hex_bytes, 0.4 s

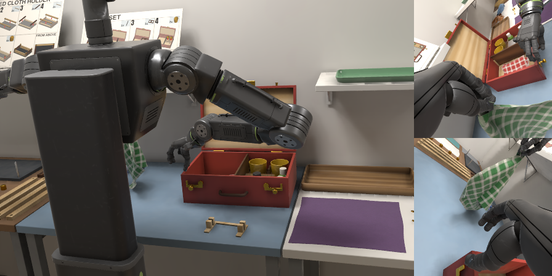R -137 517 1418, -19 96 19, -71 -27 65, 48, tips 13 9 104, 20 70 105, 5 70 105, -9 34 55, -18 32 50. L -313 367 1545, 14 99 3, -97 14 -18, 0, tips 12 -33 105, 21 -38 104, 5 -42 106, -9 -36 47, -18 -35 43. Base. Camera 1468, -2 29 96, 100 8 0

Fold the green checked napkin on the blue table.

90C8A38827317B88FA6788008008008008008008008008008008008008008008008007A55B688981887EFFF800800800800800800800800800800800800800800800800800800
